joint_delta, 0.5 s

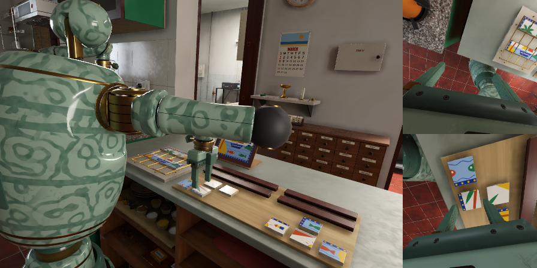R joints 102 77 -105 140 -131 97 -48, 339 -296 53, 0 0 -100, 99 -12 0, 59. L joints 147 64 -108 117 163 -128 98, 400 304 294, 0 0 -100, 0 -100 0, 110. Torso joints 255. Base. Camera -279 -662 413, 82 50 -26, 53 -84 6

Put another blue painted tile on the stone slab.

R461489484485470462521500 L501500500501500500501500 B500500500
